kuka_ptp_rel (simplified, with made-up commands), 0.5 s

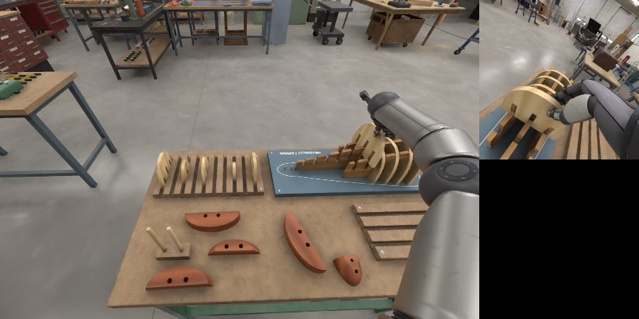R joints 114 41 38 45 -96 -62 104, 640 -503 226, 34 -7 -94, -1 -100 8, 7, tips 12 29 105, 21 48 105, 5 49 105, -8 36 47. Torso joints 834. Base. Camera 132 -5 648, 69 -2 -72, -3 -100 0

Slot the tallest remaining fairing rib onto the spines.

PTP_REL {A1 -1.19, A2 -0.09, A3 -0.52, A4 0.29, A5 -0.09, A6 1.14, A7 1.37}
GRIP(0.0)
